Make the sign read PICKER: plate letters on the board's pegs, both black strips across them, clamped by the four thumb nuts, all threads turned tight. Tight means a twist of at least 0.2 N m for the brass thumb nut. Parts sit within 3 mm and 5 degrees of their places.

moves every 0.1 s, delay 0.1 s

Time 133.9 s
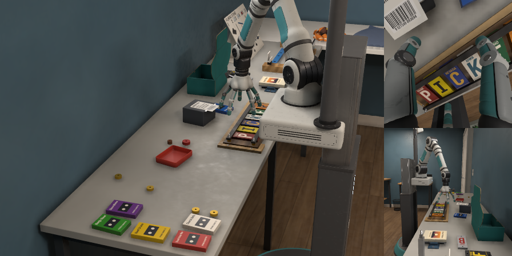C524 R561743841500600500595500468155t500418647i584473647m552571647r449570647l417473647e584597786

R529502471500474500500t500506500i490503500m494492500r506491500l510503500
R515502461500468500500t500505500i490504500m494492500r506491500l510503500
R491502454500465500500i490504500m494492500r506491500l510503500
R472502452500464499500t500504500i490504500m494492500r507491500l511503500
R463502454500464499500t500504500i490503500m494492500r507491500l511503500
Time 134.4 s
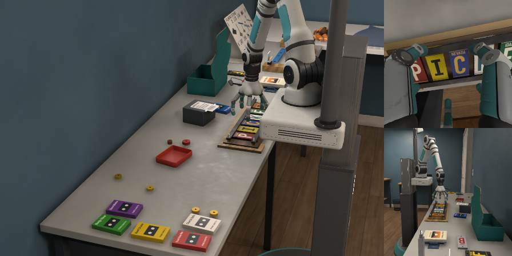C524 R565745822500600500597500523127t500428647i568478647m542558647r458557647l432478647e584592777

R461501457499464500500t500506500i489503500m494492500r507491500l511504500
R461501457499464500500t500507500i489503500m494491500r506491500l511504500
R461502457499464501500t500508500i489503500m494491500r507491500l511504500
R461502457499464501500t500508500i489503500m493491500r507491500l511504500
R462502457499464500500t500508500i489504500m493491500r507490500l511504500
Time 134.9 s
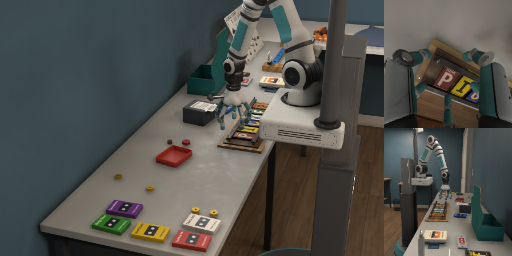C524 R543746798501600501560499580099t500438647i552483647m534546647r468544647l448483647e572591767

R462501457499464500500t500508500i489504500m493491500r507490500l511504500
R462501456499465501500t500509500i489504500m493490500r507490500l512504500
R462502456499465501500t500510500i489504500m493490500r507490500l512503500
R463502456499464501500t500511500i488504500m493490500r507490500l512503500
R462501456499464500500t500511500i494502500m493490500r503495500l505501500
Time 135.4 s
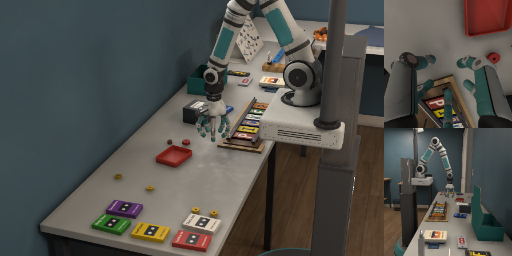C524 R522747775501600501496499600067t500452647i537488647m523532647r479530647l465489647e561593755

R462501456499464500500t500511500i494502500m496495500r503496500l505502500
R462501457499464501500t500511500i496501500m497496500
R463502457499464501500t500503499i498501499m498498499r502498499l502501499
R463501457499464500500t500505498i491503497m494493497r505493497l509503497
R463501457499464500500t500502500i499500500m499499500r500499500l501500500
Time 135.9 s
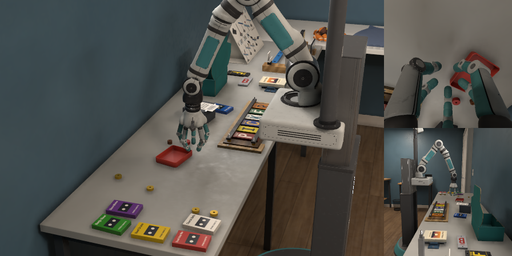C524 R501748751500600501433500574047t500465646i529491647m518524647r483524647l472491646e550598743

R463501457499464500500t500504500m501501500
R463501457499464500500t500503501r498503501
R463501457499464500500t500503499i495502498m497496498r503496498l505502498
R464502457499464501500t500501500i501500500m500501500r500501500l499500500
R464502457499464501500
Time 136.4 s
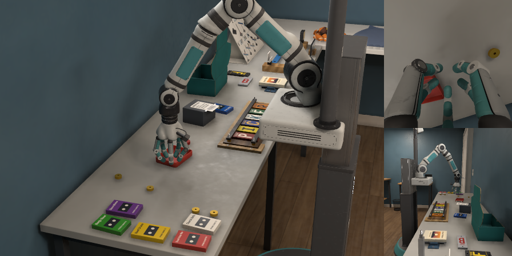C524 R479749727501600501401501515039t500470646i525492646m516522646r484521646l475492646e540607731

R465501458499466500500t500500501i503499501
R467500461499468500500
R473500468499473501500
R481500477500480501500
R490499487500489501500
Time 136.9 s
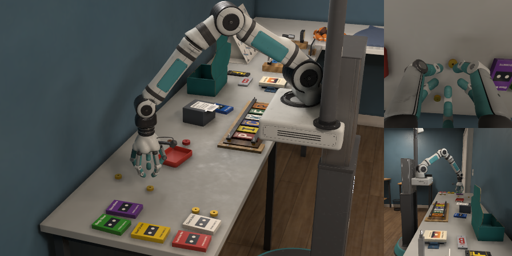C524 R461750706501600500409501458042t500470647i528491647m517524646r483524647l472491646e533618722

R497499496
hold
hold
hold
hold
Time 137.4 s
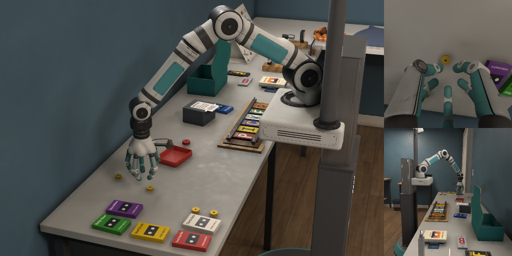C524 R459751704500600500412500452043t500471647i528491647m517524646r483524647l472491646e532618722

hold
R502499502500499500500
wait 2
R502500501
R507508502
R512518503
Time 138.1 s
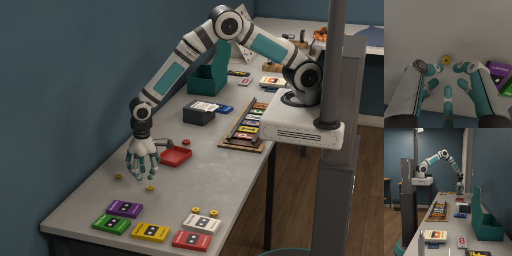C524 R460752705500600500413500451043t500471647i528491647m517524646r483524647l472491646e532619722

R513525503
R512527502t500502500i498500500m500499500r501499500l501500500
R508522501t500505500i495501500m498496500r503496500l504501500
R503514501499500501500t500505500
R501506501t500505500i495502500m498496500r503496500l504501500
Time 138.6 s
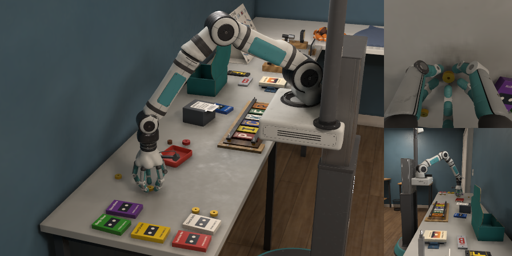C524 R465765706500600500413500451036t500475647i524492647m516521646r485521647l475492646e529624721

Rt500505500i495502500m497496500r503496500l504502500
Rt500505500i495502500r503496500l504502500
Rt500505500i495502500m497496500r503496500l504502500
Rt500505500i495502500m497496500r503495500l505501500
Rt500506500i499500500m497496500r500499500l505501500
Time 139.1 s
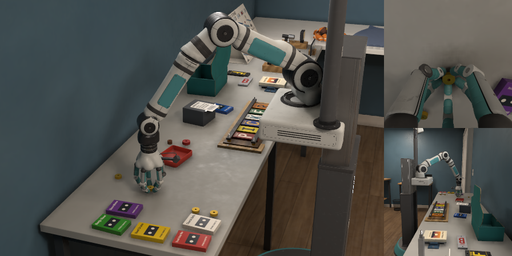C524 R465765706500600500413500451024t500481647i519494647m512517647r488517647l480494647e529624721

Rt500500499m500500499l505501500
Rm500500499l505502500
Rt500506497i494502497m496495497r504494497l503501498
Rt500512496i487504494m492489495r508489494l509503495
R501497500t500513495i484505492m490487493r510487493l511504493
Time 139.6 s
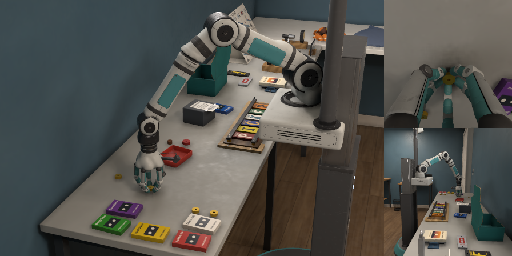C524 R465765706500600500413500451023t500483647i518494647m512517647r488516647l484495647e529624721

R501491500l512503493
R501482501m491487492r510487492
R503468504500499500500i487506492l513502492
R506458510500498500500i486506492m490486491r511487491
R515458524500496500500t500512494
